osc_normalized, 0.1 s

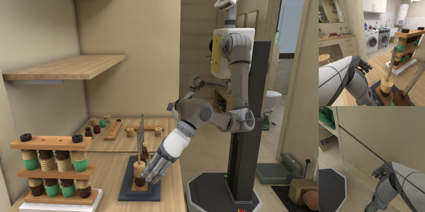R 223 -246 842, -38 0 -93, 93 2 -38, 104, tips 9 -10 133, 25 112 135, 7 113 135, -11 113 131. L 481 751 994, 51 -19 -84, -31 -95 3, 104, tips 9 10 133, 25 -112 135, 6 -111 135, -12 -106 133. Base. Camera 446 1361 1400, 2 -95 -31, -100 -2 -1

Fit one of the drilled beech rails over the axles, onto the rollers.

[0.000, 0.000, 0.000, 0.000, 0.000, 0.000, -1.00, 0.000, 0.000, 0.000, 0.000, 0.000, 0.000, 0.000, 0.000, 0.000, 0.000, 0.000, 0.000, -0.007, -0.040, 0.001, 0.005, 0.004, -0.021, -0.86, 0.003, -0.025, 0.003, 0.000, 0.019, 0.003, 0.000, 0.028, 0.001, 0.000, 0.027, -0.003, 0.000, 0.000, 0.000]
